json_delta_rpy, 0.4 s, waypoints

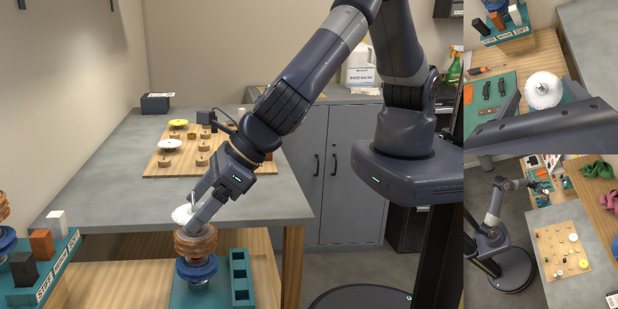R 638 304 991, 64 -5 -77, -6 -100 1, 88. Base. Camera 653 862 1302, -14 -92 -36, -99 15 -2

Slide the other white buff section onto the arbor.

{"arm": {"position": {"x": 0.0, "y": -1.9, "z": 1.2}, "rotation": {"roll": 0.4, "pitch": -0.1, "yaw": 0.3}}, "base": {"forward": 0.0, "left": -0.1, "turn_left": 0.0}}
